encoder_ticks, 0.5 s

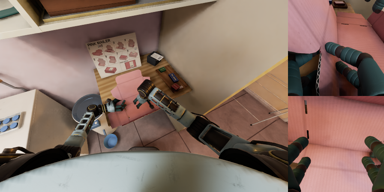R joints 28 7 -52 93 21 -93 -72, 447 10 960, 20 9 -98, -57 82 -4, 84, tips 18 -49 131, 19 51 131, -19 52 131, -19 -51 131. L joints 3 18 -5 64 104 -66 -17, 466 150 897, 40 -88 -25, -91 -42 5, 0, tips 19 -8 124, 19 -23 129, -19 -8 128, -19 6 129. Torso joints 871. Base. Head 0 58. Camera 121 1 1556, 53 0 -85, 0 -100 0
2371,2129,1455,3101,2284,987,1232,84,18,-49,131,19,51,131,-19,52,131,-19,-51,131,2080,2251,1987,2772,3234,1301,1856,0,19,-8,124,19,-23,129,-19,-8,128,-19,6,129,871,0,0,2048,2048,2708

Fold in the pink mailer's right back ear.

2462,2305,1505,3006,2452,1178,800,46,18,-33,131,19,29,131,-19,31,131,-19,-29,131,2045,2237,2005,2806,3223,1330,1742,0,19,-15,119,19,-1,120,-19,14,114,-19,-21,111,871,0,0,2048,2048,2708
